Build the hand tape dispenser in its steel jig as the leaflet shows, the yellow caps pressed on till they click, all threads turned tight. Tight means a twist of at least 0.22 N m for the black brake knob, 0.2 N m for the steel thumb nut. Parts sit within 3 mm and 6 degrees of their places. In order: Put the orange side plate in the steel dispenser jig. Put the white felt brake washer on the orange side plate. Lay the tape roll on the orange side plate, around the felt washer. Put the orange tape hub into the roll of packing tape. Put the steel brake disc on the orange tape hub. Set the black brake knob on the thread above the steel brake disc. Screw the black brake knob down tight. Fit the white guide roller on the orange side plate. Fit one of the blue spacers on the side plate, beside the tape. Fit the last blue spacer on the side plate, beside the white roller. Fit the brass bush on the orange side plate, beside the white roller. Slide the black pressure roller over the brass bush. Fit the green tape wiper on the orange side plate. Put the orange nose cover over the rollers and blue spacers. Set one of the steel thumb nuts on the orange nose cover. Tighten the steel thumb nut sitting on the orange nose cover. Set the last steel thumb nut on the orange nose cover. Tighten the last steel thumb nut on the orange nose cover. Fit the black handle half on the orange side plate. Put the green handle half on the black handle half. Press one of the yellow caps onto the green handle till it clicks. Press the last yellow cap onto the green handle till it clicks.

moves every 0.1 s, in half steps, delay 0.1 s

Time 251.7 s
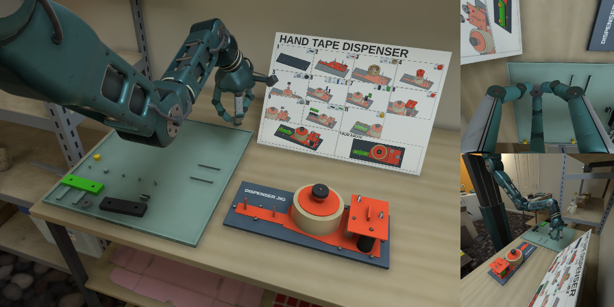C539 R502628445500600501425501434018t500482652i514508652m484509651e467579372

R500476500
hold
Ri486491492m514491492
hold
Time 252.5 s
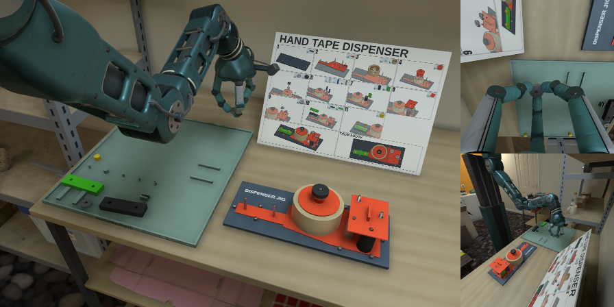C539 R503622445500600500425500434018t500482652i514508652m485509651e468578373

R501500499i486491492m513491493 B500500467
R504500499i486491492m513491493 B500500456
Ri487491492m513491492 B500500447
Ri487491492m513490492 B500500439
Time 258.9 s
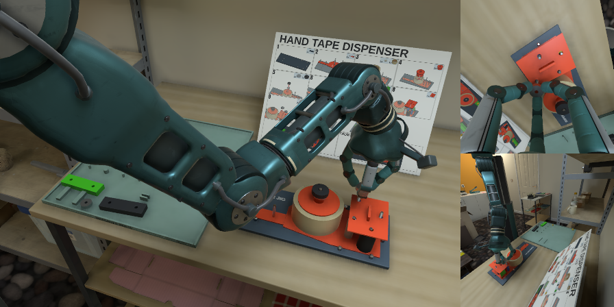C539 R565627380500600500401500483018t500482652i514508652m485509651e498586337

Ri489489492m511489493
Ri489489493m510489493
Ri489489493m510489493
R500500500t500514493i489489493m510489493
R500504500i489489493m511488493
R500510500i489489493m511488493
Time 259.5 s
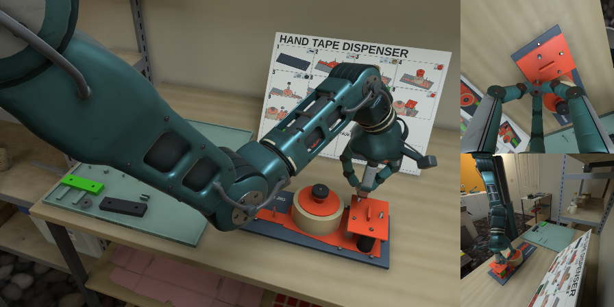C539 R565627380500600500401500483018t500482652i514508652m484509651e498586337

R500512500i489489493m511488493
R499512498t500513494i489489493m511488493
R499512498i489489493m511488493
R499512498i489489493m510488493
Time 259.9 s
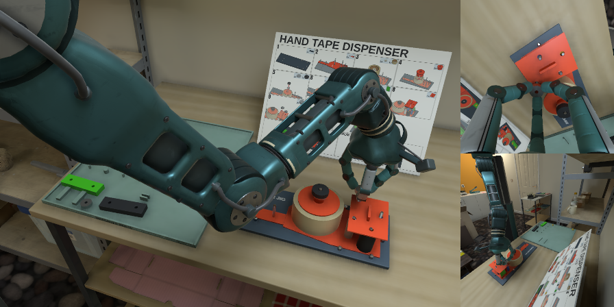C539 R565629380500600500401500483018t500482652i514508652m484509651e497586337

R500510500i489489493m510488493
R500510500i489489493m510488493
R500512500i489489493m510488493
R500512500i489489493m510488493
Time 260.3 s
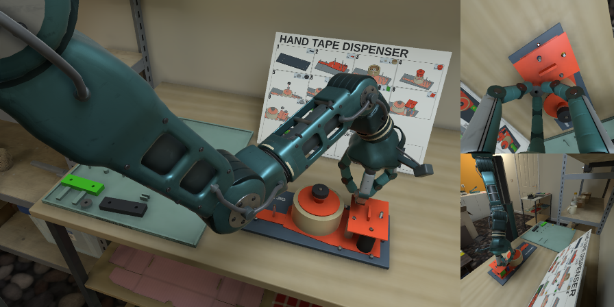C539 R565632380500600500401500483018t500482652i514508652m484509651e497586336

Ri489489493m510488493
R500502500t500514493i489489493m510488493
Rt500513493i489489493m510488493
Ri489489493m510488493
Rt500511495i490491495m509491495
Rt500505498i496496498m504496498
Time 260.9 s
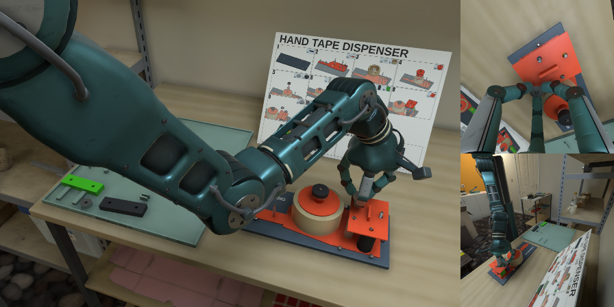C539 R565633380500600500401500483020t500481652i515509652m484509652e497587336

Rt500499500i501500500m499500500
Rt500499500
Rt500498500i501501500m499501500
Ri501501500m499501500
hold
R500494500
R500484500
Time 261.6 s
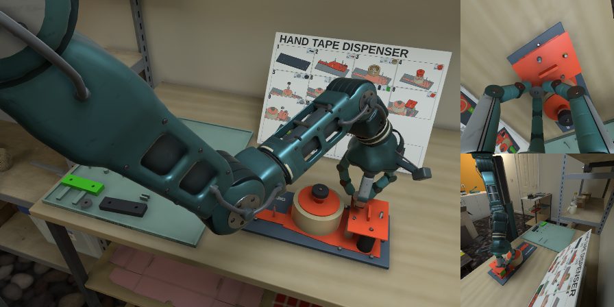C539 R565634380500600500401500483023t500479652i516509652m482510652e497587336

R500478500i501501500
R500480500i502501500
R500490500t500499500i503501500m499500500
R503496501
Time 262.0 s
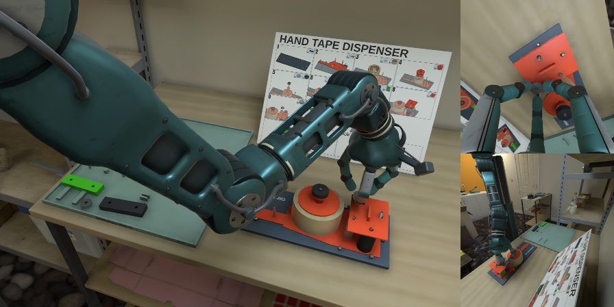C539 R565630380500600500401500483024t500479652i517510652m482510652e497586336

Rt500498501m499501501
R500500500
Rt500500501i499499501m500500501
Rt500505500i496498500m504498500
Rm505497500
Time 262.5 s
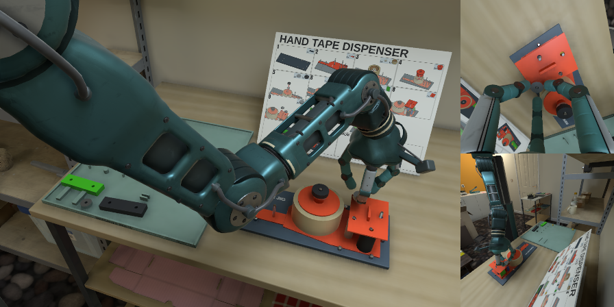C539 R565629380500600500401500483027t500478653i519511653m481511653e497586337

Rt500506500i495497500m505497500
Rt500503499i496498499m504498499
Rt500510495i486492493m513493493
Rt500502499i497498499m503498499
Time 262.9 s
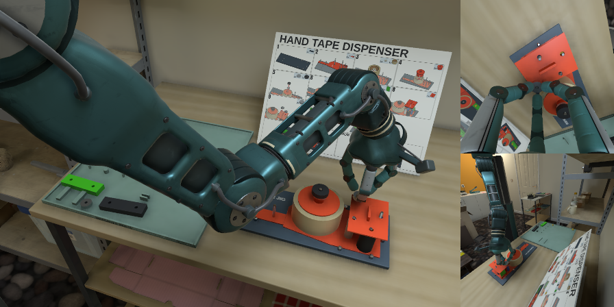C539 R565630380500600500401500483011t500486651i512507651m488507651e497586337

Rt500507498i492495496m509495496
Rt500509496i490494493m511494493
Rt500496502i505503503m495503503
hold
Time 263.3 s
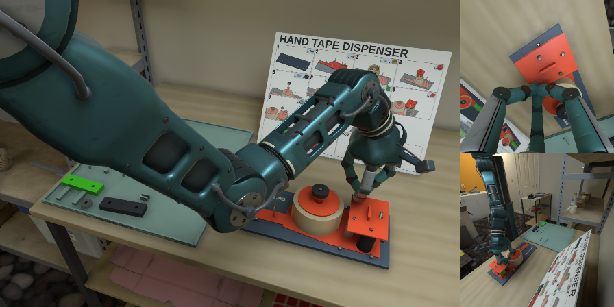C539 R565630380500600500401500483000t500492649i506504648m494504649e497586337

R500500500500486500500
R501500502500472500500
R501508502500476500500
R502516499500492500500
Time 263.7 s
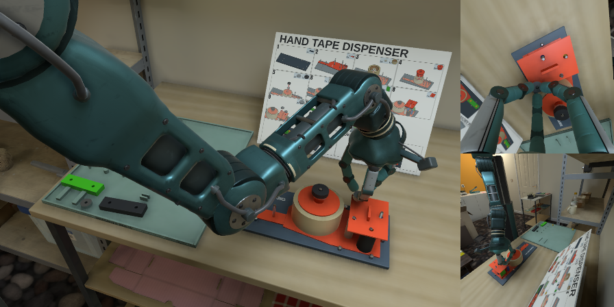C539 R565630380500600500404500471013t500485652i513507652m487507653e497586336

R499516498500538500500
R500510500500588500500
R501508502498614501500
R503508501498622501500t500501500
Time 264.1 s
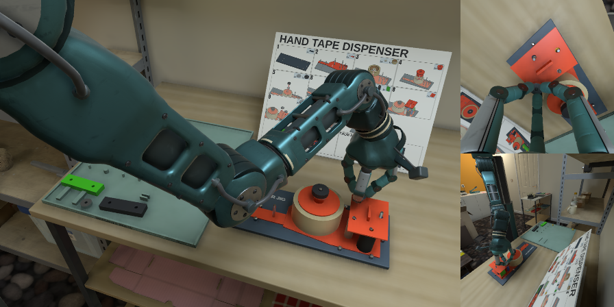C539 R565631380500600500400500509013t500484652i513507652m487507652e498585338

R503508501498624501500i501501500
R502508499497624499500
R502508499497618499500
R502508499498610501500m499501501
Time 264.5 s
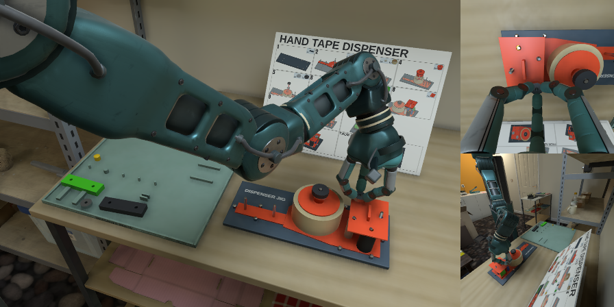C539 R565631380500600501444499583013t500484652i513508652m488507652e506575349

R501500497498584501500
R500492496496544502500m498501501
R501488497498488501500
R500490500500428500500
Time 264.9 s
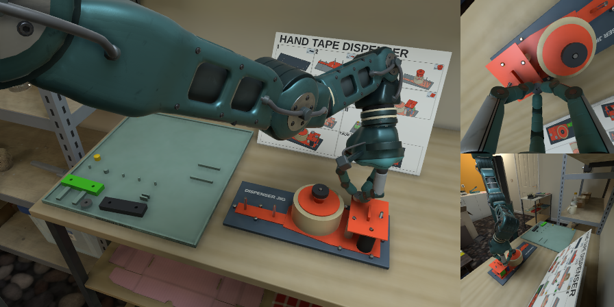C539 R565630380500600500487500599014t500485652i514508652m487508653e514562355

R497496499500392500500
R497498499500380500500m501500500
R499500498500378500500
R501502497500380500500
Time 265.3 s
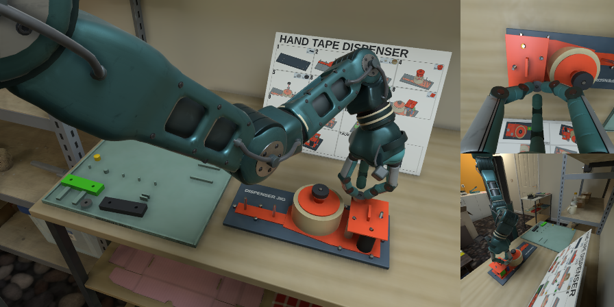C539 R565629380499600500422499562014t500485652i514508652m486508653e505576348

R501502497500380500500
R499500498502380499500
R501504497502406499500
R502514499502454499500
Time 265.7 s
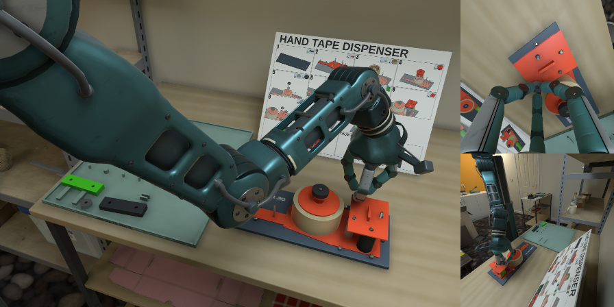C539 R565630380500600499403500475014t500485652i514508652m487508653e497586336

R500518500500514500500
R498512501500572500500
R500510500500608500500
R500508500500622500500i499500500
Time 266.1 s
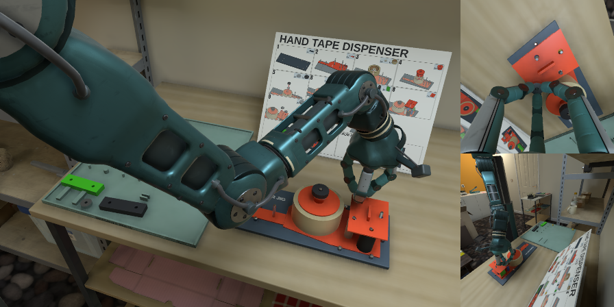C539 R565631380500600500400500502013t500485652i514508652m488507652e498585338

R502508499498624501500
R502508499498624501500m498501501
R502508499496622502500
R502508499496614502500
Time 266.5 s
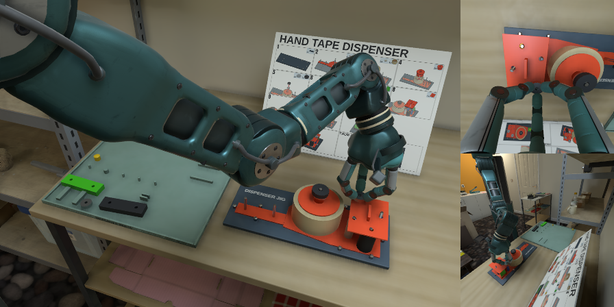C539 R565631380500600502438499579013t500485652i514508652m488507652e504576348

R501504497496596502500m497502502
R500494496496558500500
R500488496498508501500
R500490500500446500500
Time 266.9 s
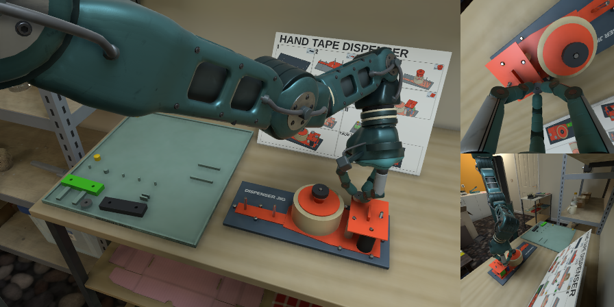C539 R565630380500600500486500599014t500485652i513508652m486508653e514563354

R497494499500400500500m501500499
R496498497498382501500
R496500497500380500500
R499500498500378500500
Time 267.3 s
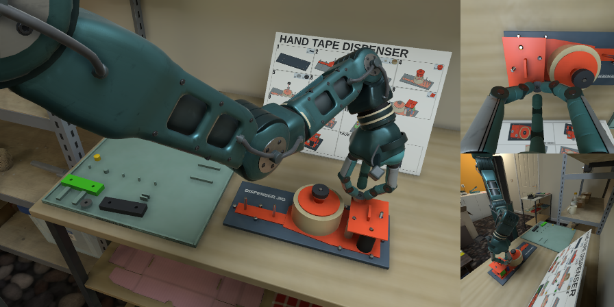C539 R565630380499600500426499567014t500485652i513508652m486508652e506575349

R501500497500378500500
R502500499500380500500
R501504497502394499500
R499512498502438499500
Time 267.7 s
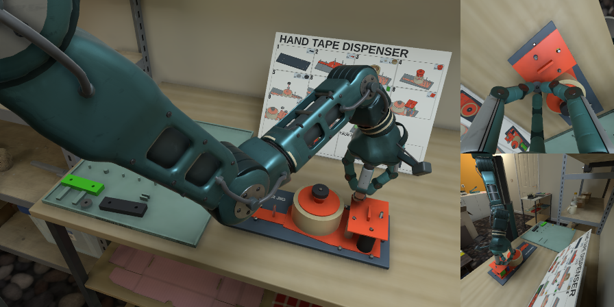C539 R565630380499600499401499486014t500485652i513508652m487508652e498585339

R500518500502494499500
R500514500500558500500
R500508500500602500500
R501508502500620500500t500499500
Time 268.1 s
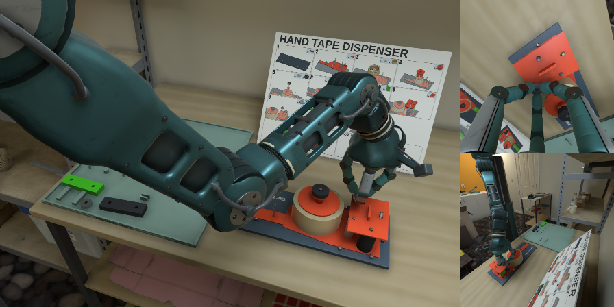C539 R565631380500600500400500496013t500485652i513508652m487508652e497586337

R501508502498622501500m500500501
R501508502498624501500
R502508499498622501500i500500501
R502506499498616501500
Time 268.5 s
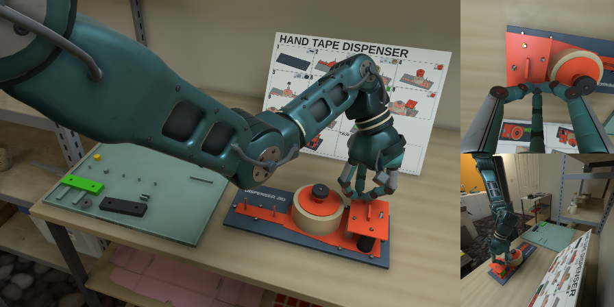C539 R565631380500600501434499575013t500484652i513508652m488507652e504577347

R501506497496606502500
R501498497496570500500t500500501m499501502
R500488496496524502500m498501502
R501488497498464501500
